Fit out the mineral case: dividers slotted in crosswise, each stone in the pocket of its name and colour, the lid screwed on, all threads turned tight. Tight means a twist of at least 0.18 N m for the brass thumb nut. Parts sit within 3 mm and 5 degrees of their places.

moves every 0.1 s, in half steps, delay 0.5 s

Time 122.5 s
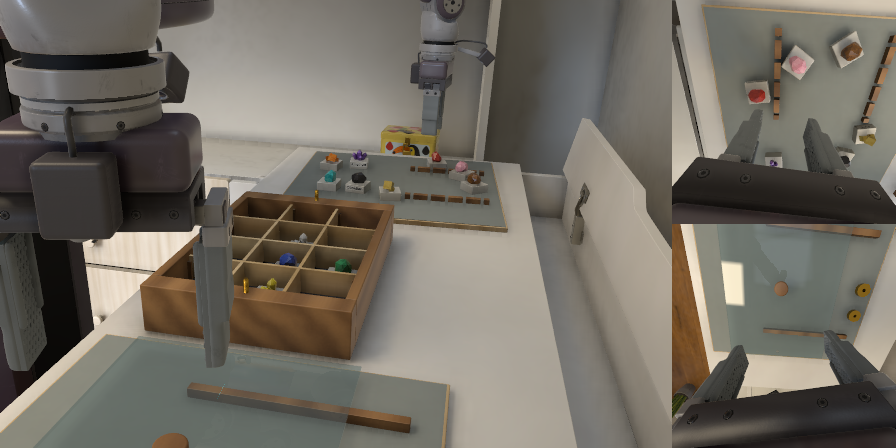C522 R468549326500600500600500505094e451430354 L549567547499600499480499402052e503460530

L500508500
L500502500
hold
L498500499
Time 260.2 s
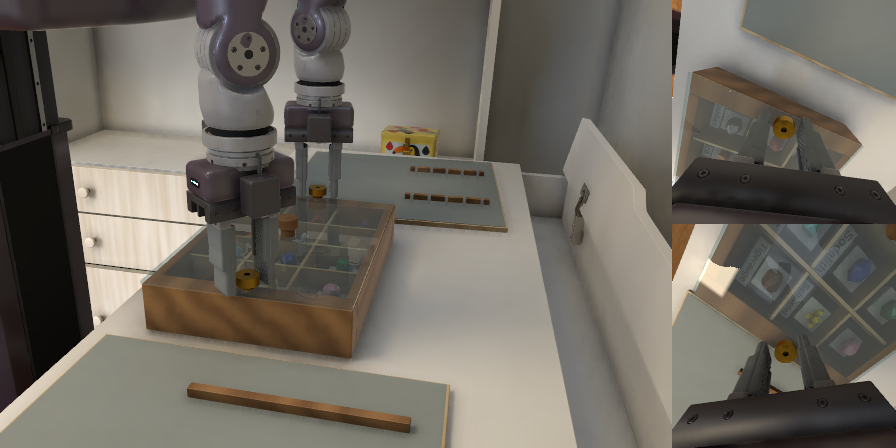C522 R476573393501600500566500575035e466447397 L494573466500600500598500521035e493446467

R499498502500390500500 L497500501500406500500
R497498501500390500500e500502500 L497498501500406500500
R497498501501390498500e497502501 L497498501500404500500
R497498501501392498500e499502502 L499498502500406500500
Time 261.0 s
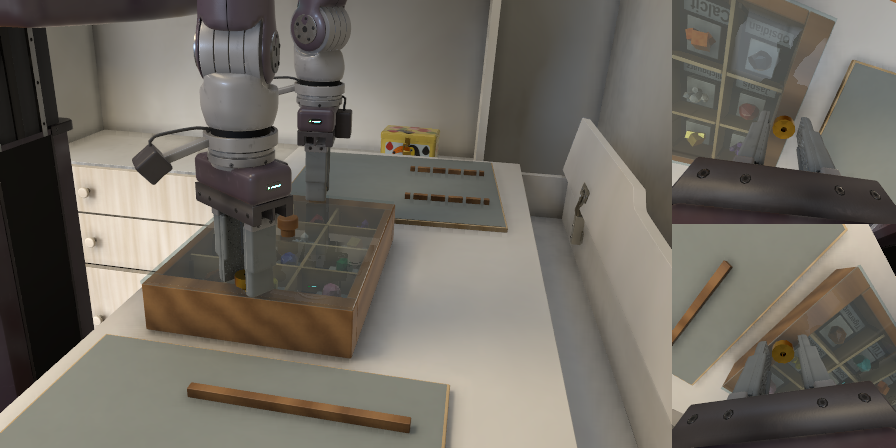C522 R476573393500600501417500556035e467447396 L494573466499600500491500600035e493446467

R497498501501390498500 L497498501503406499500
R497498501500416500477e504500501 L498498499501428498477
R497498501500460500500e502502501 L498498499498466499500
Re499502502 L499500502
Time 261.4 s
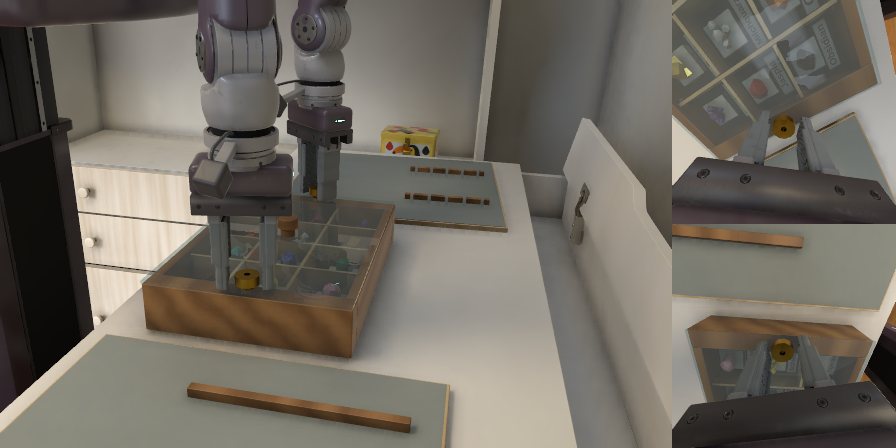C522 R476573394500600501403500476035e468446396 L494573466499600500427500568035e494446467

Re500502500 L499500502500500500500
R497500501500528500500e509500497 L499500502500526500500
R497500501500572500500e509500497 L499500502500570500500
R497500501500602500500e508500496 L499500502500602500500
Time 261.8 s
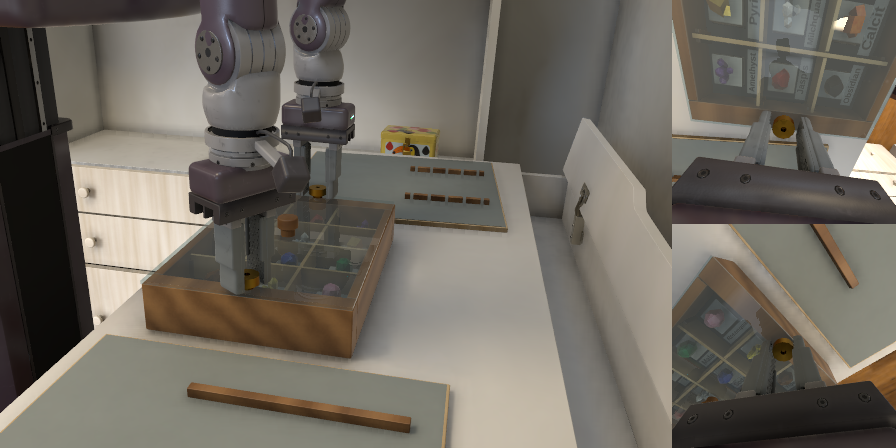C522 R476573394500600501434500425023e468446396 L494573466500600500403500524023e493446466

R497500501500612500500e508500496 L499500502500612500500
R497500501499614502500e501502498 L499500502500612500500
R496500499499618502500e498502499 L499500502500612500500
R496500499499616502500e498502499 L499500502500612500500
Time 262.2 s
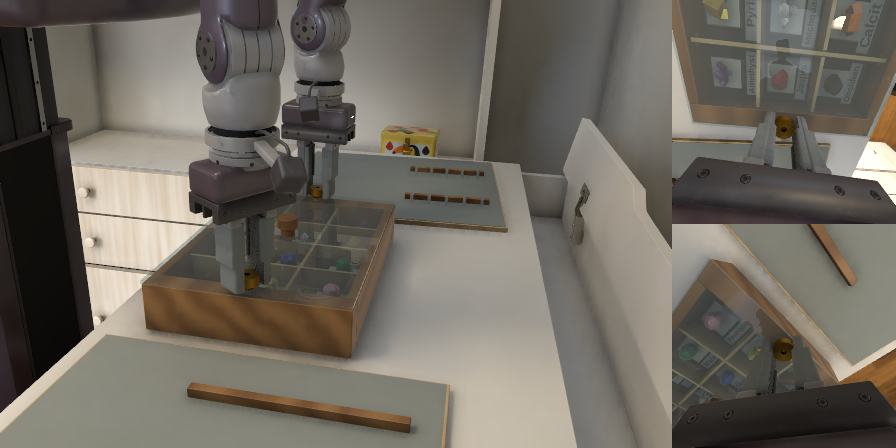C522 R476573394500600501418500443023e468446396 L494573466500600500411500546023e493446466

R496500499499614502500e500502500 L499500502499614502500
R494500500499614502500e503502499 L499500502499612502500
R494500500499614502500e507500498 L499500502500612500500
R494500500501614503500 L499500502498612499500
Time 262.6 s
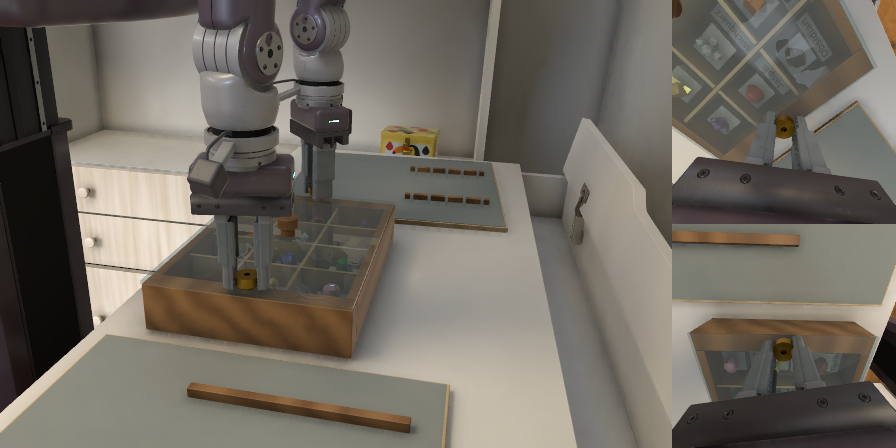C522 R476573394500600501403500523023e468446396 L494573466500600500475500597023e493446466

R494500500501614503500 L499500502498612499500
R493500502501614503500 L499500502500612500500
R493500502501614503500 L499500502500610500500
R493500502502602501500 L499500502500598500500
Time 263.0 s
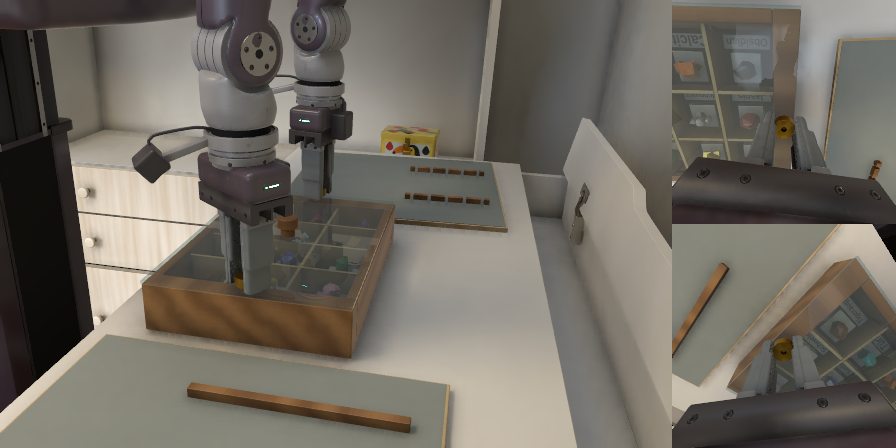C522 R477573394501600500453500589023e467446397 L494573466500600501557500582023e493446467

R493500502500578500500 L497500501500576500500
R493500502500564500500 L497500501499564502500
R492500504500560500500 L497500501499558502500
R492500504502552501500 L497500501500548500500
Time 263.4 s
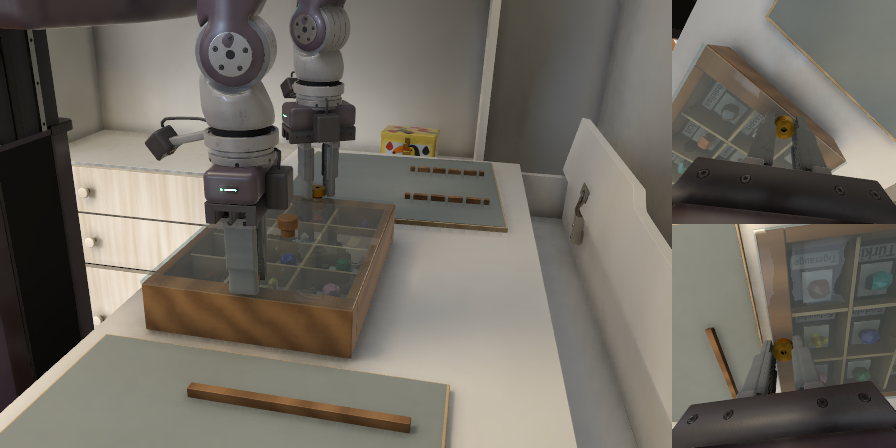C522 R477573393501600500536500593023e468446396 L494573466500600500599500512023e493446467

R497498501500490500500e497500501 L497498501500490500500
Re500500500
hold
hold
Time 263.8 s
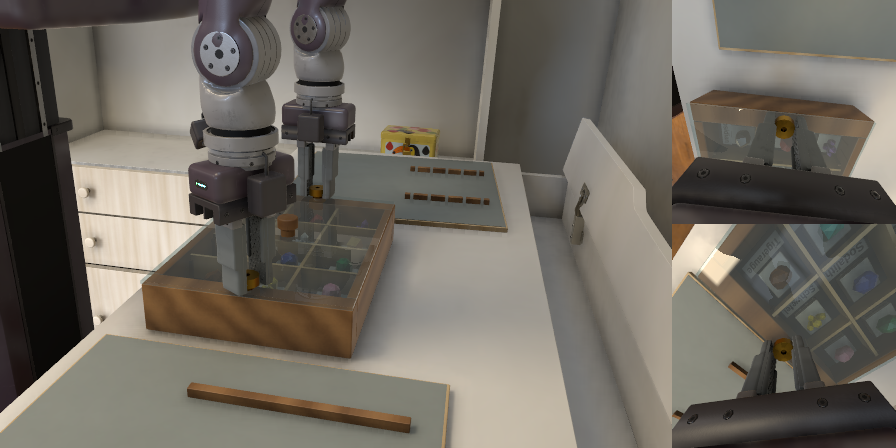C522 R476573393501600499577500563023e470446396 L494573466500600500592500461023e493446467

hold
R497498501500526500500
R497498501500554500500
R497498501500566500500
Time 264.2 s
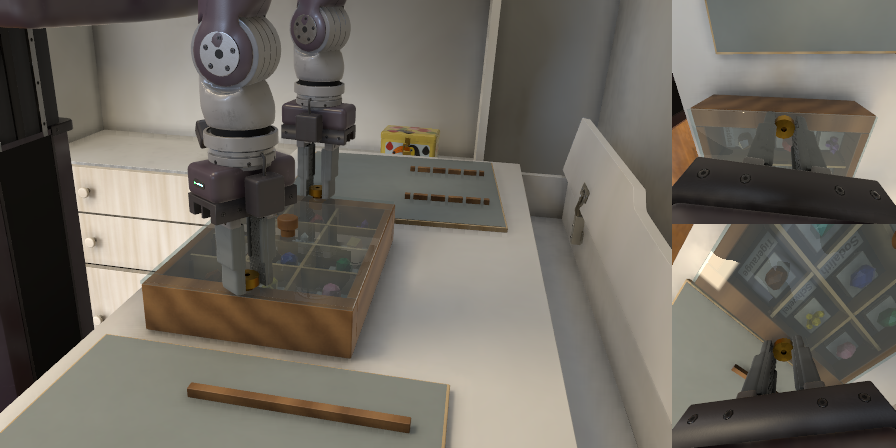C522 R476573393501600500575500567023e470446396 L494573466500600500594500465023e493446467

R498498499500564500500
R499498502500486500500 L497498501500500500500
hold
hold
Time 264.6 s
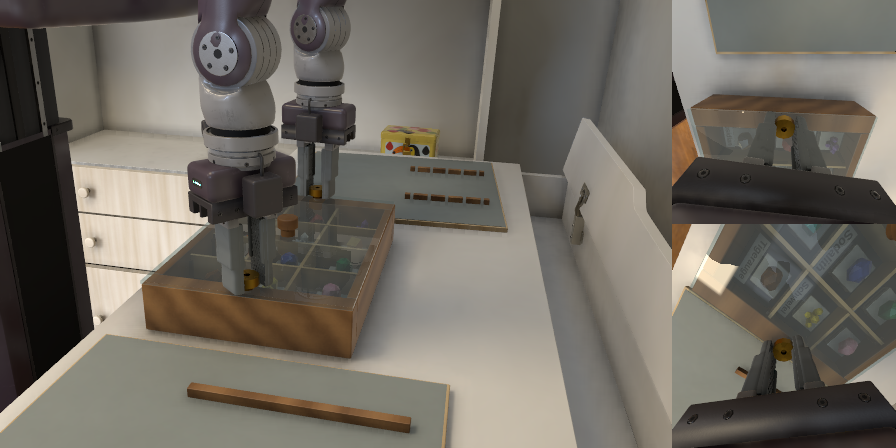C522 R476573393501600499586500552023e469446396 L494573466500600500594500465023e493446467

hold
hold
R497498501500504500500 L497498501500508500500
R497498501500512500500 L497498501500514500500
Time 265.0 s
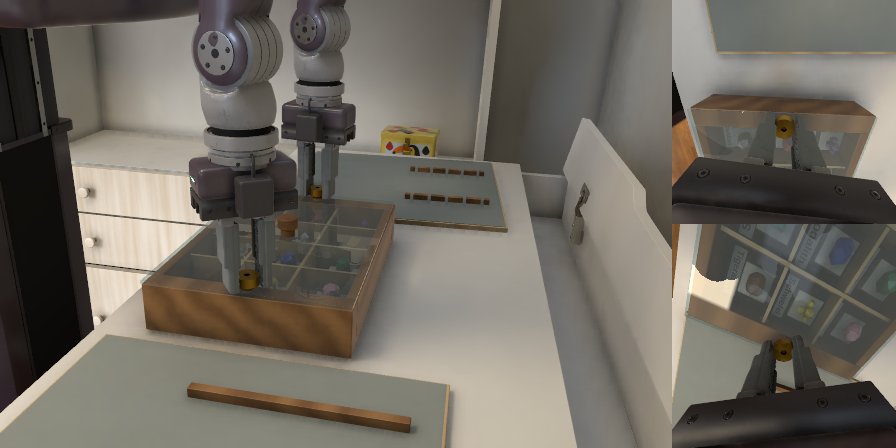C522 R476573393501600499589500545023e470446396 L494573466500600500594500465023e493446467

L497498501500512500500
hold
hold
R498498499500504500519 L497498501500504500519
hold
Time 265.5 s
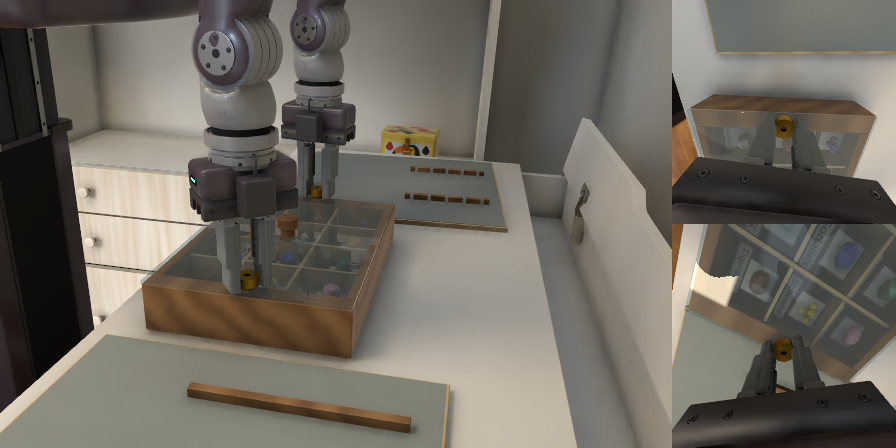C522 R476573393500600499590500544023e470446396 L494573466500600500593500462023e493446467

hold
R499498502 L500500500500500500500
L500498500
R497488501 L499486502
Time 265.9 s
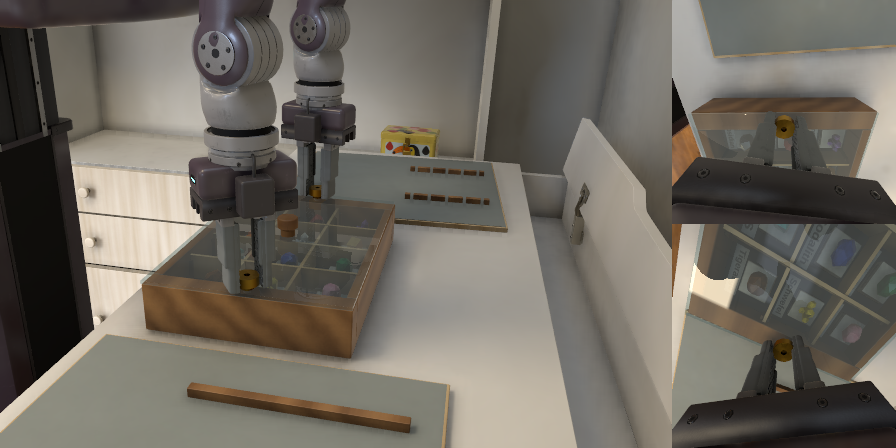C522 R476573393500600499591500541023e470446396 L494573466500600500591500459023e493446467

R497474501 L499474502
R499460502 L499460502
R499450497500500500540 L499450504500500500540
R494446479500500500540 L503446522500500500540
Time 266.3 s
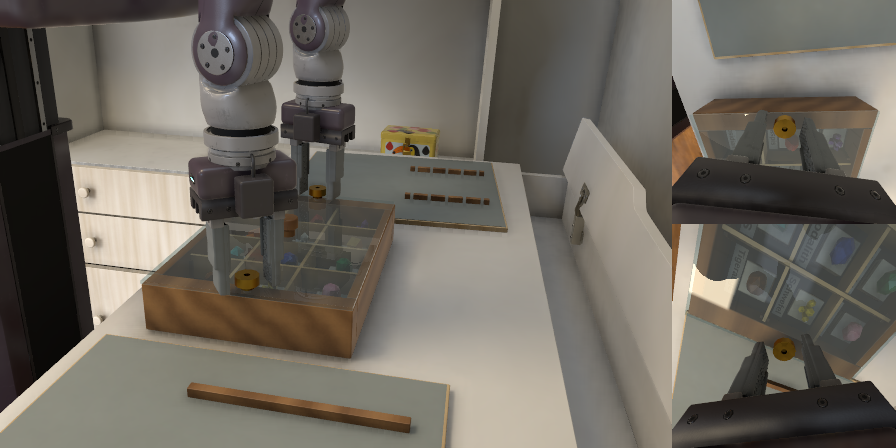C522 R476573393500600499592500540042e470446396 L494573466500600500591500459042e493446467

R490448459500500500540 L507448542500500500534
R487446448500500500513 L510446554
R486446445 L511446556
R486452453 L509452549
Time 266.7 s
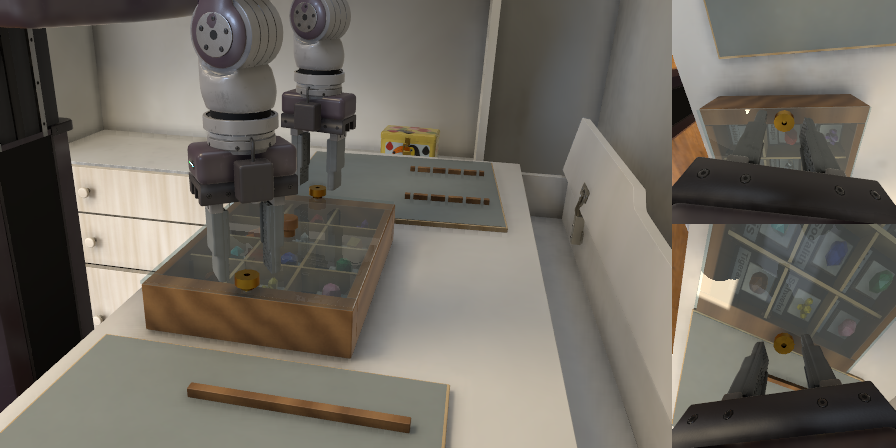C522 R476566393501600499592500540042e469438396 L494566467500600500591500458044e491438469

R489462463 L507462538
R491476474 L504472527
R492488485 L503484516
R496494494 L501492509
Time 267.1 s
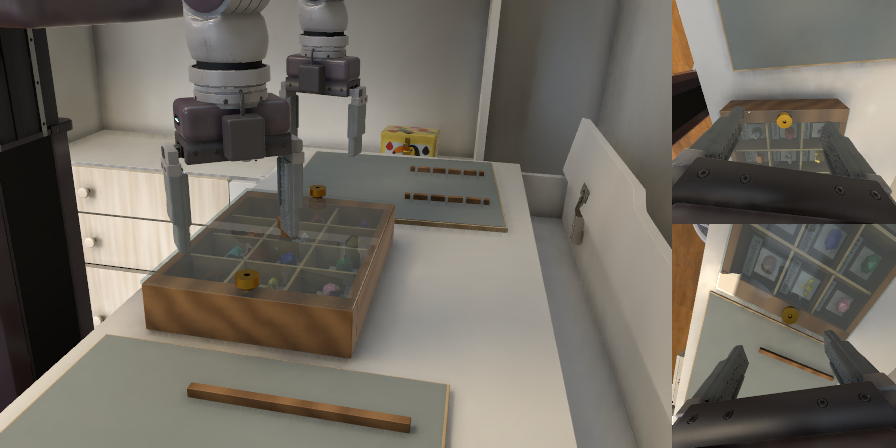C522 R475554384501600500592499540094e464427388 L496555476500600500591500459093e490426480

R496496499e518496489 L499496504e530494493
Le531496489
Le531496489
Le533496489
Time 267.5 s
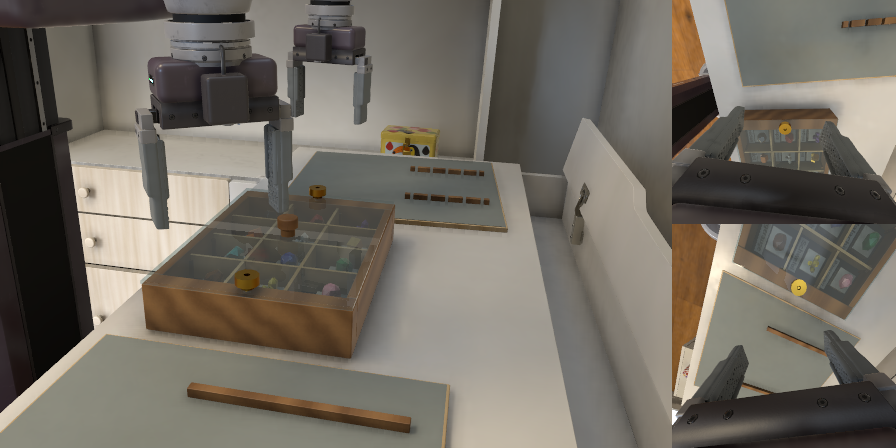C522 R473547377501600500592499540094e463421383 L497547483500600500591500458093e489421486

Le533496488
Le533496488
Le533496488
Le533496488
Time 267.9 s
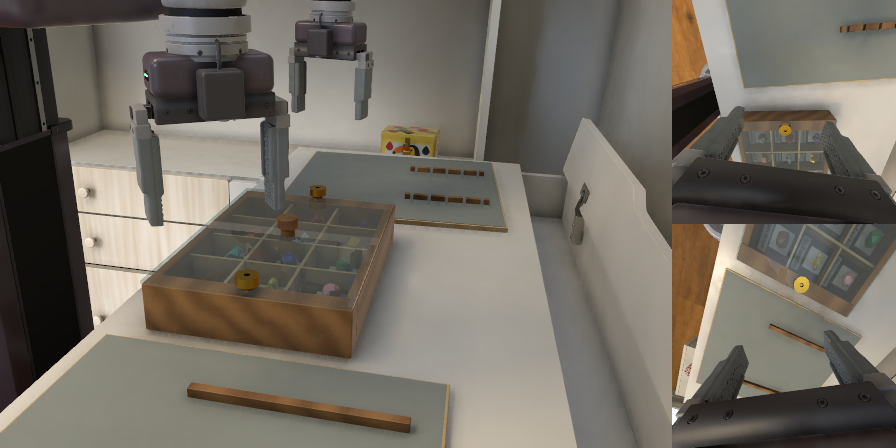C522 R472546376501600500592500540094e465420381 L497547484500600500591500458093e488420487

Le533496488
Le533496488
Le533496488
Le533496488
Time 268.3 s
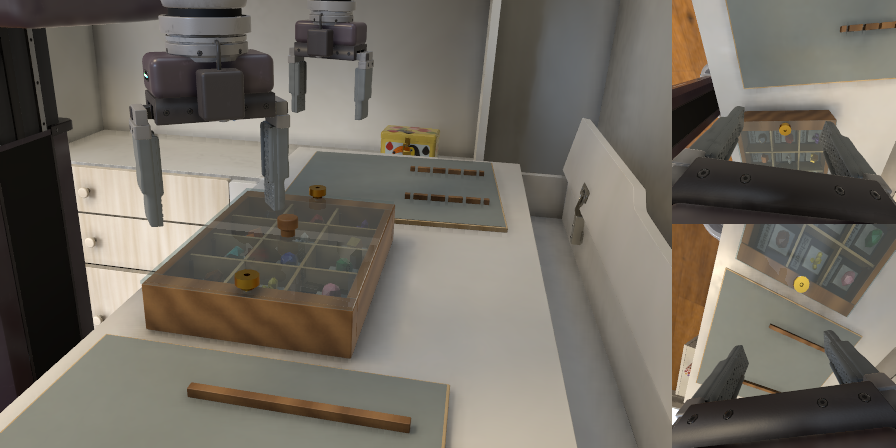C522 R472546376501600500592500540094e465420381 L497547484500600500591500458093e488420487

Le533496488
hold
hold
hold
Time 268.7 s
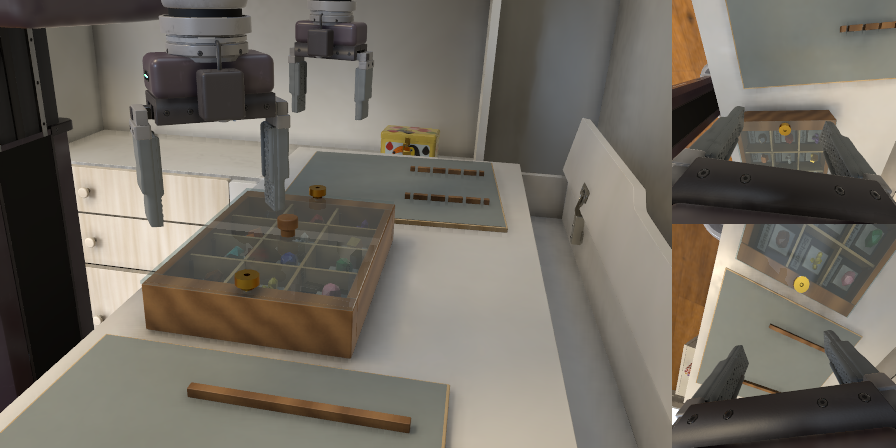C522 R472546376501600500592500540094e465420381 L497547484500600500591500458093e488420487

hold
hold
hold
hold
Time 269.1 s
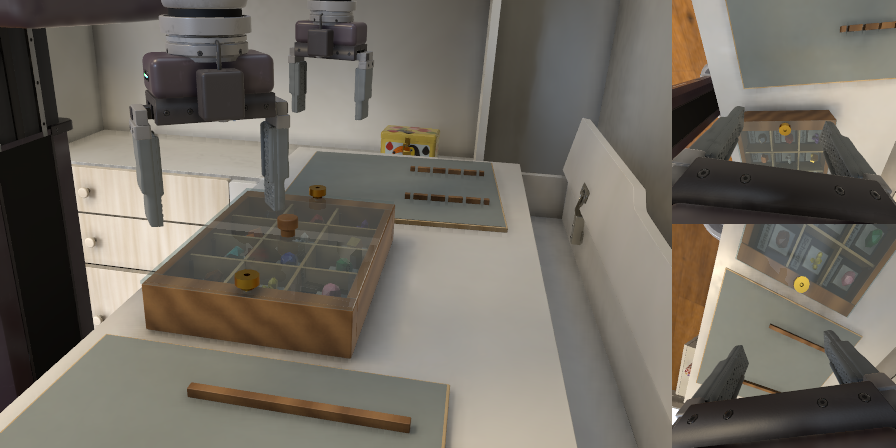C522 R472546376501600499592500540094e465420381 L497547484500600500591500458093e488420487

hold
hold
hold
hold
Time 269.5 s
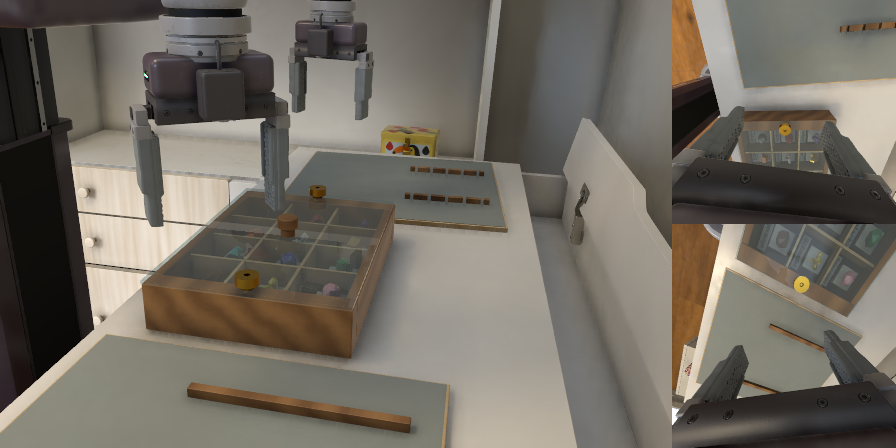C522 R472546376501600499592500540094e465420381 L497547484500600500591500458093e488420487

done
